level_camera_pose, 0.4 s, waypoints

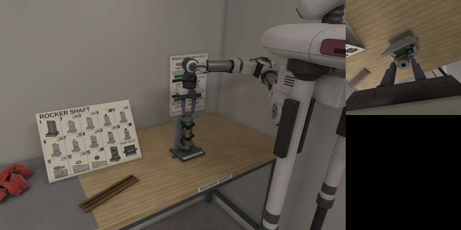R 79 420 1081, -1 100 0, 94 1 35, 39. Base. Camera 654, 0 38 93, 100 -1 0
R520605520499600500594501535039 B500500500

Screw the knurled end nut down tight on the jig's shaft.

R520605520499600500524500597039
